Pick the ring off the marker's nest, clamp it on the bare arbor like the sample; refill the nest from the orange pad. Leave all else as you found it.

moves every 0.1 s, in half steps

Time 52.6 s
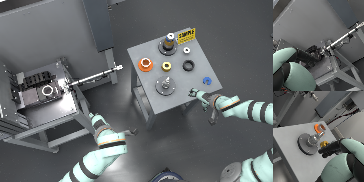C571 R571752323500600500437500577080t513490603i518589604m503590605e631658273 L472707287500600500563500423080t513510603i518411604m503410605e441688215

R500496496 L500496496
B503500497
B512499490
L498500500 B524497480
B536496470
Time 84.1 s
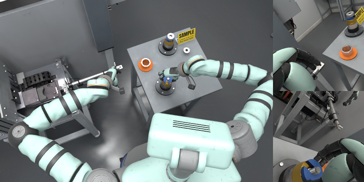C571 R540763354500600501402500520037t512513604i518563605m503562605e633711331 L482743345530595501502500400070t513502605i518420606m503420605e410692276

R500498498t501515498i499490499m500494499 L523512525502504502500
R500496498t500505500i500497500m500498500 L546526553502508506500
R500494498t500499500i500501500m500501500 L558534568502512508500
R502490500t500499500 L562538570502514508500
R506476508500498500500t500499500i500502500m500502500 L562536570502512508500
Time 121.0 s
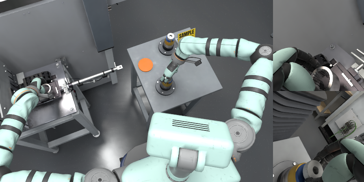C571 R540758354502600500421501439028t512518604i518559605m503558605e615684345 L400750337515599506536500407043t512491605i517435605m503435605e399685241

R502498496502604502500
R500498498502590502500e531460477
R500496498502566502500
R500498498502552502500t504520495
R500498498500548502500
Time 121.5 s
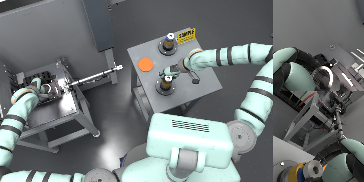C571 R540758354501600501400501506028t512518604i518560605m503559605e622674339 L400750337515599506536500407043t513491605i517435605m503435605e399685241

R500498494498548500500
R500498494498554500500e518528497 Le502502504
R500498496500560500500e536564493
R502498498502566500500 Le502494508
R502498498502580500500e498548510
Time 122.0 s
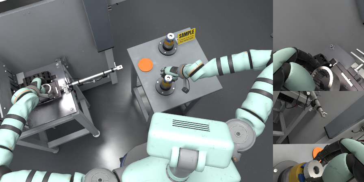C571 R540758354501600499419501558028t511519604i518560605m503560605e625679338 L400750337514599506536500407043t513491605i517435605m503435605e399685242

R500498498502596500500
R502498500502604500500
R502498500502606500500e419518543
R502498498502606498500
R502496498502600498500
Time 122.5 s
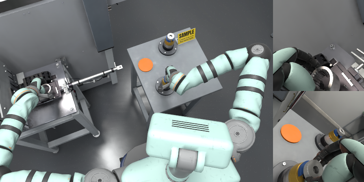C571 R540758354499600499504501600028t512519604i518560605m503560605e610686347 L400750337515599506536500407043t513491605i517435605m503435605e399685242

R502496498502564498500
R502496498502522496500
hold
R504496498500500498500
Rt503515496i499491498m501494498
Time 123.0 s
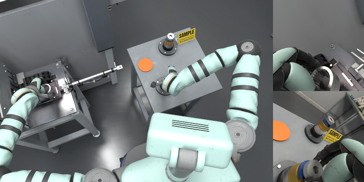C571 R540758354500600501522499597028t512519604i518560605m503560605e601685350 L400750337515599506536500407043t513491605i517435605m503435605e399684242

R502498498500498500500t501506499i500496499m500498499
R502498498500494500500t499500500i500501500m500501500
R502496498500484500500t500499500i500501500
R502496498500470500500t500498500i500502500m500502500
R502498498500440500500t500498500i500502500m500502500
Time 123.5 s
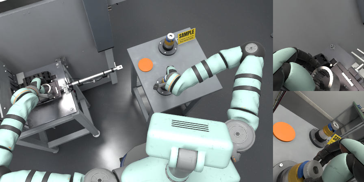C571 R540758354500600500503500600033t513516605i518562605m503562605e605686349 L400750337515599506536500407043t513491605i517435605m503435605e399684242

R502498498500408500500t499495500i500504500m500505500e587508467
R502498498500394500500t500496500i500503500m500504500
R504498496500390502500
R504498496498392502500t500499500e555470464
R502498496498394502500
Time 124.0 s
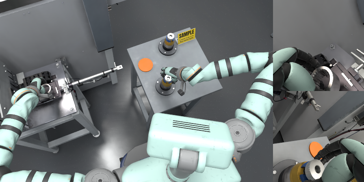C571 R540759354502600500418502557041t512512605i518566605m503566605e625684339 L400750337515599506536500407043t513491605i517435605m503435605e399684242

R500494500498410502500t500501500e496452494
R500494502498430502500
R500494502500440502500
R500496502500438502500e494516508
R502498500500418500500
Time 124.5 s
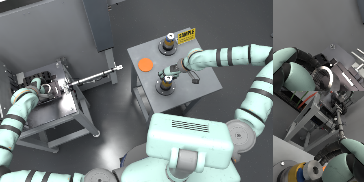C571 R540759354502600501400502492040t512513605i518566605m503566605e623677339 L400750337515599506536500407043t513491605i517435605m503435605e399684242

R502498496498398500500
R500496494498392502500
R500496496498390502500
R502496496498390500500e423524536
R502496496500390498500
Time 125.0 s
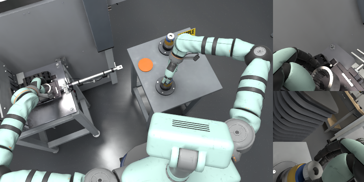C571 R540758354499600500456500410040t512513605i518566605m503566605e612689346 L400750337515599506536500407043t513491605i517435605m503435605e399684242

R502498498502390498500
R502498498502390498500e411506523
R502498498502390498500
R504498500502390496500
R504498500502390496500e434492506
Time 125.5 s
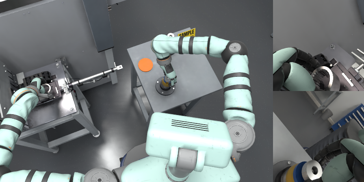C571 R540758354499600499547500412040t513513605i518566605m503566605e592690351 L400750337515599506536500407043t513491605i517435605m503435605e399684241

R502496500504390498500
R504496500504390498500
R504498502502390498500
R502498502502390498500e490504500
R502496502504390500500e504500500
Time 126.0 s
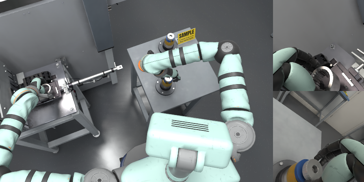C571 R540758354500600500600500507040t513513605i518566605m503566605e584690352 L400750337515599506536500407043t513491605i517435605m503435605e399684242

R502496500502392500500
R502498498500392500500
R502498500502392500500
R502498500502402500500
R502498498502444500500
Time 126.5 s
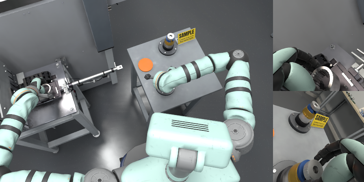C571 R540758354501600500551500586040t513513605i518566605m503566605e598702350 L400750337515599506536500407043t513491605i517435605m503435605e399684241

hold
R502498498500498500500
hold
hold
Rt500504500i500497500m500496500
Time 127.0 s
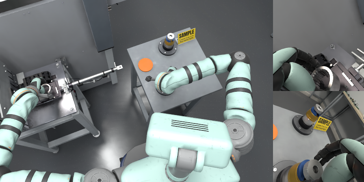C571 R540758354501600500549500587040t513513605i518566605m503566605e600705349 L400750337515599506536500407043t513491605i517435605m503435605e399685242

Rt500505500i500495500m500495500
Rt500505500m500495500
Rt500505500i500496500m500495500
Rt500499500i500501500m500495500
Rt500501500i499500500m500499500
Rt501509498i500495499m501498499
Rt502517496i500490498m501496498
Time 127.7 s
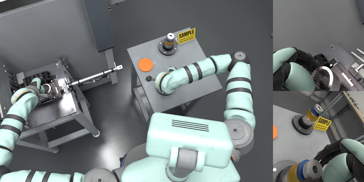C571 R540758354501600500549500587030t512517605i518561605m503560606e600705349 L400750337515599506536500407043t513491605i517435605m503435605e399685242

R500498498500510502500t501515496i500492498
R500498498500548502500i499492499m500495499
R502498498500586500500t502514497m500494498
R502496500500604500500t503515496i499490498
R502496498500606500500t503518496i500489498m500493498
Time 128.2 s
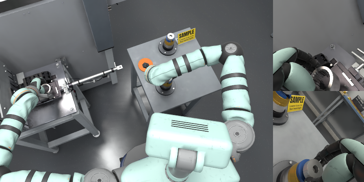C571 R540758354500600500592500540029t512519604i517561605m503560605e589692352 L400750337515599506536500407043t513491605i517435605m503435605e399685242

R504496498500606500500t503519495i500488497
R504496498500606500500
R504496498500604500500
R504496498500604502500
R504498496500604502500
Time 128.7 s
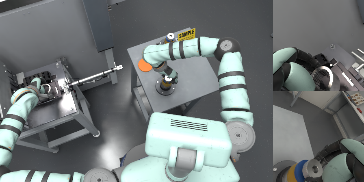C571 R540758354500600501583500444028t513518604i518560605m503559605e583685352 L400750337515599506536500407043t513491605i517435605m503435605e399684241

R504498496500604500500
R504496496500606500500
R504496496500606502500
R504498496500604502500
R504498496500606502500
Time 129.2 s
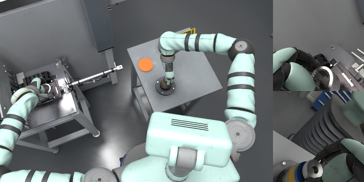C571 R540759354501600501498501400028t512517604i518559605m503558605e596686351 L400750337515599506536500407043t513491605i517435605m503435605e399684241

R502496494500606502500
R502496494500604502500
R502498496500604502500
R502496496500606502500
R502496496500606502500
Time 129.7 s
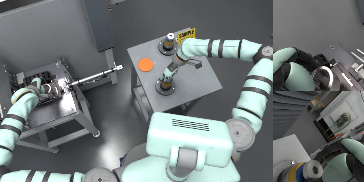C571 R540759354502600500415502448028t511517604i518559605m503558605e617684344 L400750337515599506536500407043t513491605i517435605m503435605e399684241

R502498496502600502500e539464473
R502498496502580502500t505522495i499491498m500495499
R500496496500560504500e496454494
R502498496500552502500e482454497
R500498494500550500500e490478500
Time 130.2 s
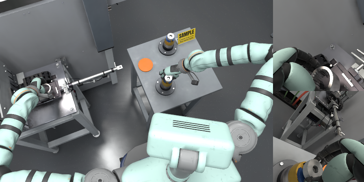C571 R540759355501600500401501512028t512519605i517560605m503559605e621672339 L400750337515599506536500407043t513491605i517435605m503435605e399684242

R498498492500554500500e520528495 Le502502504
R500498494500562502500
R500498496502568502500e524558499
R500498496502580500500t506520494i500488497
R500498496502596502500
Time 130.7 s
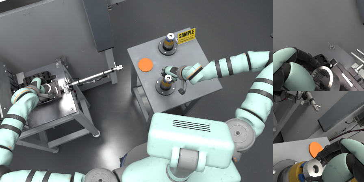C571 R540759354501600499430501571028t513519605i518561605m503559606e625682339 L400750337515599506536500407043t513491605i517435605m503435605e399684242

R498498498502602502500
R498498498502604500500t503518495m501493498e419520543
R498498498502604500500
R498498498502602500500e395494537
R498496498502568498500
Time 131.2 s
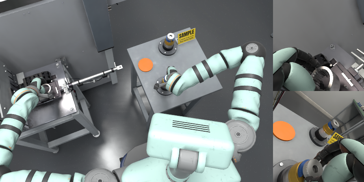C571 R540759354499600500517500599028t513519604i518560605m503559606e605686348 L400750337515599506536500407043t513491605i517435605m503435605e399684242

R498496498502526498500
hold
hold
R500496500500496500500t503517496i499490498m500494498
R500496500500492500500t501507499i500496499m500498499
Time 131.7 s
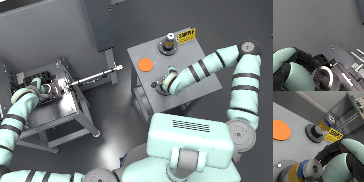C571 R540759354500600500521500598029t513518605i517560605m503559605e601685349 L400750337515599506536500407043t513491605i517435605m503435605e399684242

R500496498502482500500t499500500i500501500m500501500
R500498498500468500500t500499500
R500498498500438500500t500498500i500502500m500502500
R500498498500408500500t500498500i500502500m500502500
R502498498500394500500t500495500i500504500m500505500
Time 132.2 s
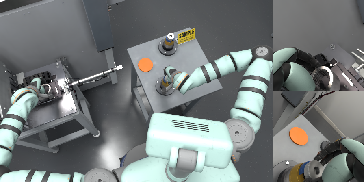C571 R539759354501600500466501594034t513515605i518563605m503562606e614687345 L400750337515599506536500407043t513491605i517435605m503435605e399684242

R504496496500390502500
R504496496498390502500t500497500i500501500e555468464
R502498496498394502500t500499500e521448481
R500496498500412504500t500501499
R500494500500430504500
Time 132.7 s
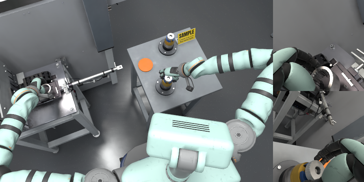C571 R540759354501600500404501528040t513513604i518565605m503566606e625678338 L400750337515599506536500407043t513491605i517435605m503435605e399684242

R500494502500440500500t500501500e478474509
R502496502500436500500e496522508
R502498498498420500500i500501500
R502496496498404502500
R500494496498396502500
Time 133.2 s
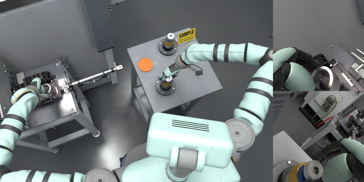C571 R540759354501600501411501455040t513513605i518566605m503566606e622683341 L400750337514599506536500407043t513491605i517435605m503435605e399684242

R500496496498392500500e439536534
R500498496500392500500
R500498496500392500500e417516531
R502498498500392498500
R504498498502392498500
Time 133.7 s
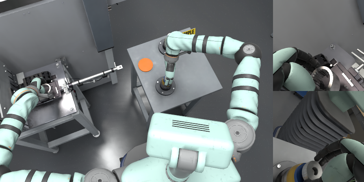C571 R540759354499600500493500400040t513513605i518566605m503566606e603690349 L400750337515599506536500407043t513491605i517435605m503435605e399684242

R504498498502392498500
R504498500502392496500e424496512
R502498500504392496500
R502496500504392498500e444488504
R504496500502392498500
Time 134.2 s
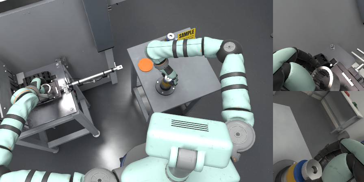C571 R540759354499600499575500434040t513513605i518566605m503566606e587689352 L400750337515599506536500407043t513491605i517435605m503435605e399684242

R504496502502392498500
R502498502504392498500
R502498502504392500500
R502496500502392500500e518510499
R502496500502408498500
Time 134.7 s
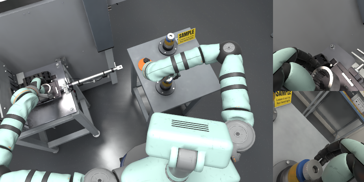C571 R540758355500600500592500540040t513513605i518566605m503566606e586691352 L400750337515599506536500407043t513491605i517435605m503435605e399684242

R502498498502448498500
hold
hold
hold
Rt500504500i500496500m501495500
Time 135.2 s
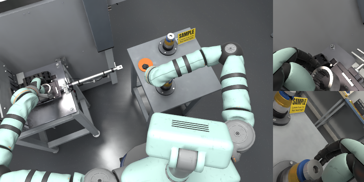C571 R540759355501600501585499552040t513513605i518566605m503566606e589693351 L400750337515599506536500407043t513491605i517435605m503435605e399684242

Rt500505500i500495500m501494499
Rt500505500m500494500
Rt500505500i500495500m500494500
Rt500499500i500501500m500495500
Rt500503499i500499500m500499499
Rt501513497i500492498m500497498
Rt502521494i500487497m500494497
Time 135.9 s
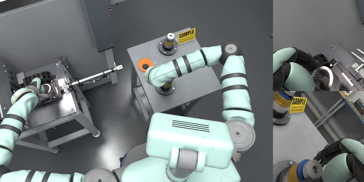C571 R540759354501600501585499552030t513518604i518561605m503560605e589692351 L400750337515599506536500407043t513491605i517435605m503435605e399684242

R502496498500512502500t501519495
R504496498500552502500t501519495i499488497m500493498
R504498498500586500500t502519495i499487497 Li501511499m500509498
R502496498500598500500t503522494i499487497m501493498
R504496498500600502500t503525492i499485496m501492498
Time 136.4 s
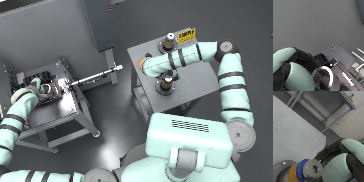C571 R540759354500600501600500499028t513519604i518560605m503558605e583687352 L400750337515599506536500407043t513491605i519435606m503435605e399684242

R504496496500600502500t503527491i499483495
R504496496500600500500
R504498496500600500500m500492497
R504496496500600502500i499485496
R504496496500600502500
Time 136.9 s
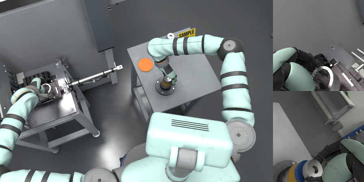C571 R540759354501600501556500417027t513518604i518559605m503558605e587685351 L400750337515599506536500407043t513491605i519435606m503435605e399684242

R504498496500600502500
R502498494500600502500e562500492
R502496494500600502500e574508486
R502496494500600502500
R502498494500600502500
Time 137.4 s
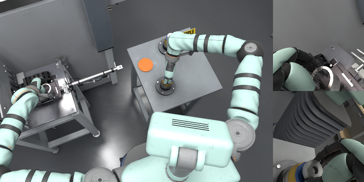C571 R540759354501600501463501407027t512518605i517559605m503557605e606686348 L400750337515599506536500407043t513491605i519435606m503435605e399684242

R502498494500600502500
R502496496500600502500e563478470
R502498496500600502500 Lt502478497i498511498
R500498496502594502500
R500496496502572502500
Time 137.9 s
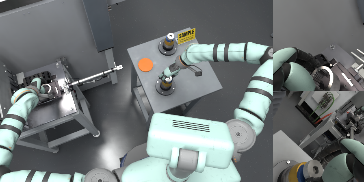C571 R540759354501600500403501476027t511518604i517559605m503558605e621679341 L400750337515599506536500407043t513491605i518435606m503435605e399684242

R500498496502552502500t506527491e492456496
R500498496502544500500
R500498494500544500500e478464501
R500498494498544500500
R500496494500548500500
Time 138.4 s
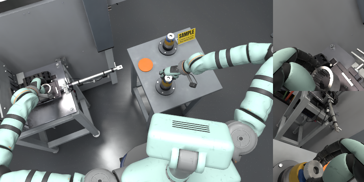C571 R540759354501600500402501522027t509519604i518559605m503559605e620671339 L400750337515599506536500407043t513491605i518435606m502435605e399684242

R502496496502552500500t510527491
R502496498502552502500
R500496498502552502500
R500496498502552500500t512527490
R500496500502536500500 Lt501479497
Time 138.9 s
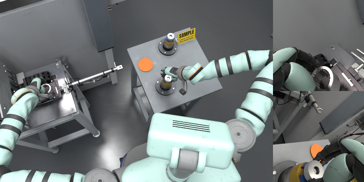C571 R540759354500600500424500564027t506519604i518559605m504560605e624680339 L400750337515599506536500407043t513491605i518435606m502435605e399684242

R502496500502516500500t515527491m500490497
hold
Rt516528491
Rt517528490
R500496498500518500500 L500502498504500494500
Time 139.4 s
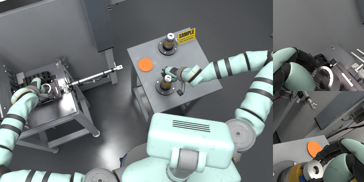C571 R540759355500600501429499570027t507519604i519559605m503559605e624681340 L400750337515599506536500407043t513491605i518435606m502435605e399684242

R500496498500540500500e478508515 L500512500508500484500
R500496496500536500500t518528490i498485495 L498516500508498484500
R498496496 L498512498
L496506496t500479497m501509498
L494500496
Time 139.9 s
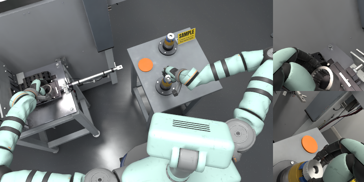C571 R540759355500600501442499581027t507519604i519559605m503558605e621682341 L399754338523597511537501407043t513491605i518435606m503435605e398686241

L496500496498500504500
L500506496496500508500
L502510498496500510500
L504510500496500512500
L504508498
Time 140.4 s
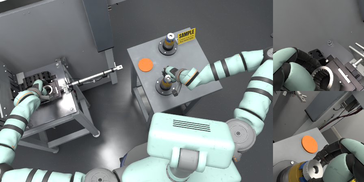C571 R540759355500600501442499581027t507519604i519559605m503558605e621682341 L399757338515599507537501407043t513491605i518435606m503435605e399687243

L502506498
R498496496500504500500 L502504498
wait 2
R498494496t513526492m500493498 L500498498t500481497i500510498m501508498
Rt508512498i498493498m500497499 Lt500491499i500505499m500504499
R498492496t500499500i500501500m501500500 L500496496t500501500i500499500m500499500
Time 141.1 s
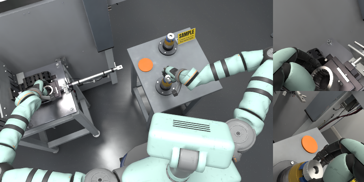C571 R540759355500600501442499582028t506519604i519560605m503559605e621682341 L400758338515599507537501407044t513492605i518435606m503434605e399688244

R500486496m500501500 L500490496
R500468496t502498500i500502500m500501500 L500470498t500501500i500498500m500498500
R506452500t502499500i500502500m500502500 L504448496t500502500i500498500m500498500
R528448511t501496500i500504500m500503500 L518434485t500503500i500496500m500496500
R549450524t503491500i500509500m500509500 L535426475t500508500i500489500m500490500
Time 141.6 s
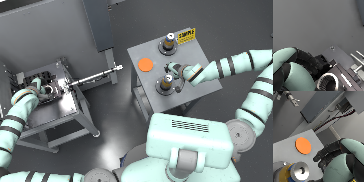C571 R542750356500600501443499582033t507516604i519563605m503561605e625677338 L401749336515599507537501407050t513494605i518432606m503432605e399683240

R565454532t504487500i499514500m500514499 L549426466t500509500i500487500m500488500
R573460534t504490500i499511500m500511499 L555430462t500506500
R565466532t503494500i499505500m500506500 L549440466500502500500m501495500
R549472526 L539452471
R528484513 L523472483
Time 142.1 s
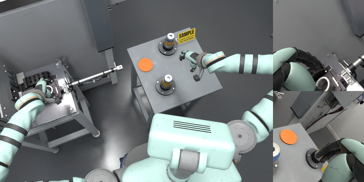C571 R560740364500600501443499582058t512504604i518575605m503574605e639671324 L414731327514599508536502407070t513502605i518419606m503420605e400675231

hold
hold
R500496500
hold
hold
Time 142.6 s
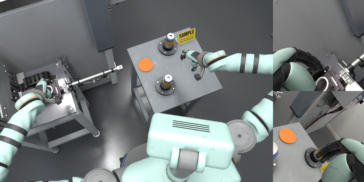C571 R560740365500600501443500582058t512504604i518575605m503574605e640671323 L414731327515599507536501407070t513502605i518419606m504420605e400674230

hold
R500498498
hold
L498498498
hold
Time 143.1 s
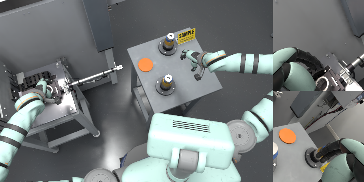C571 R560740365500600501443499582058t512504604i518575605m503574605e640671323 L414731327515599507536501407070t513502605i518419606m504420605e400674230

hold
hold
hold
hold
hold
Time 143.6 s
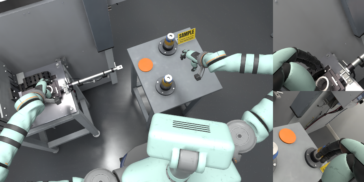C571 R560740365500600501443499582058t512504604i518575605m503574605e640671323 L414731327515599507536501407070t513502605i518419606m504420605e400674230

hold
hold
hold
hold
hold
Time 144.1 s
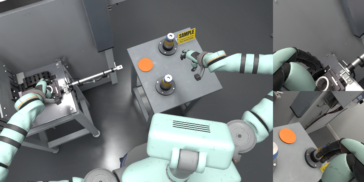C571 R560740365500600501443499582058t512504604i518575605m503574605e640671323 L414731327515599507536501407070t513502605i518419606m504420605e400674230

done
